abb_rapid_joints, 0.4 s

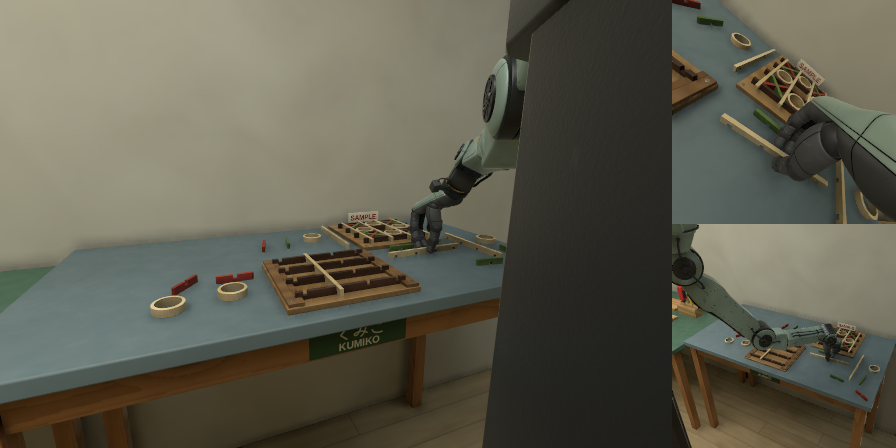R joints 1 30 52 26 -54 -46, 739 73 24, 0 0 -100, 82 57 0, 16, tips 19 39 149, 31 73 150, 8 74 149, -13 48 79. Torso joints 776. Base. Camera -163 153 278, 96 18 -22, 18 -98 0
MoveAbsJ [1.3,30.2,51.8,26.0,-53.6,-46.1], vmax, fine, tool0;
g_MoveTo 15.8;
Set_thumb [19.4,38.6,149.0];
Set_index [30.8,73.3,150.2];
Set_middle [7.6,73.7,149.4];
Set_ring [-13.2,48.4,79.4];
Set_torso [776.0];
Set_base [0.0,0.0,0.0];

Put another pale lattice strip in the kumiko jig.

MoveAbsJ [1.3,30.2,51.6,26.0,-53.4,-46.2], vmax, fine, tool0;
g_MoveTo 5.4;
Set_thumb [19.4,44.6,149.0];
Set_index [30.9,67.3,150.2];
Set_middle [8.6,69.7,150.4];
Set_ring [-13.2,48.5,79.0];
